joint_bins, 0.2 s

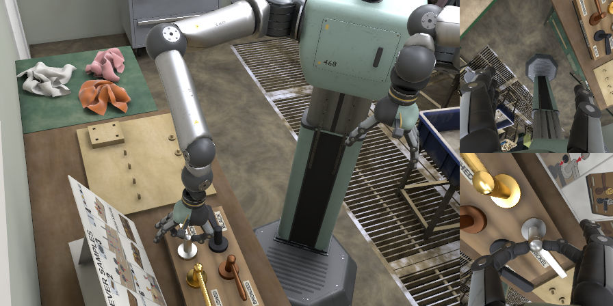R joints 95 40 -124 91 -59 -3 -138, 563 -300 96, 9 -7 -99, 14 -99 8, 16, tips 0 -18 126, 23 77 145, 0 16 129, -23 89 140. L joints 129 33 -96 125 -83 35 -88, 393 118 428, 0 0 -100, 0 -100 0, 126, tips 0 76 145, 23 -74 147, 0 -74 147, -23 -74 147. Torso joints 878. Base. Camera 1307 -10 1160, -71 -18 -68, -31 95 6

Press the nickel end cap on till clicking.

131 130 129 131 125 128 129 2 128 128 128 128 128 128 128 128 128 128 128 128 128 128 128 129 128 128 128 255 128 128 128 128 128 128 128 128 128 128 128 128 128 128 128 128
